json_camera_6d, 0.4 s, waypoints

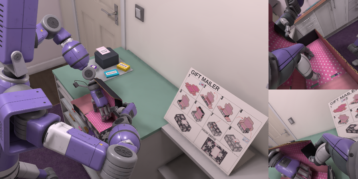R -68 81 1296, -52 -10 85, 80 -40 44, 2, tips 16 31 123, 21 48 125, 5 48 126, -12 50 120. L -181 129 1414, -4 78 62, -62 -51 60, 65, tips 15 -9 124, 21 -91 126, 5 -87 124, -13 -92 121. Base. Camera 1817, 1 -77 -64
{"right": {"position": [-0.068, 0.081, 1.296], "rotation": [-0.297, -0.909, -0.291, 0.803, -0.403, 0.438], "gripper": 0.002, "thumb": [0.016, 0.031, 0.123], "index": [0.021, 0.048, 0.125], "middle": [0.005, 0.048, 0.126], "ring": [-0.012, 0.050, 0.120]}, "left": {"position": [-0.181, 0.129, 1.414], "rotation": [-0.786, 0.359, -0.502, -0.617, -0.507, 0.603], "gripper": 0.065, "thumb": [0.015, -0.009, 0.124], "index": [0.021, -0.091, 0.126], "middle": [0.005, -0.087, 0.124], "ring": [-0.013, -0.092, 0.121]}, "base": [0.000, 0.000, 0.000]}

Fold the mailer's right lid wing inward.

{"right": {"position": [-0.066, 0.085, 1.292], "rotation": [-0.299, -0.912, -0.280, 0.803, -0.399, 0.442], "gripper": 0.000, "thumb": [0.015, 0.030, 0.122], "index": [0.020, 0.049, 0.125], "middle": [0.005, 0.049, 0.126], "ring": [-0.012, 0.051, 0.121]}, "left": {"position": [-0.185, 0.138, 1.424], "rotation": [-0.783, 0.353, -0.512, -0.621, -0.500, 0.604], "gripper": 0.072, "thumb": [0.015, -0.004, 0.124], "index": [0.021, -0.090, 0.126], "middle": [0.004, -0.091, 0.125], "ring": [-0.012, -0.092, 0.121]}, "base": [0.000, 0.000, 0.000]}
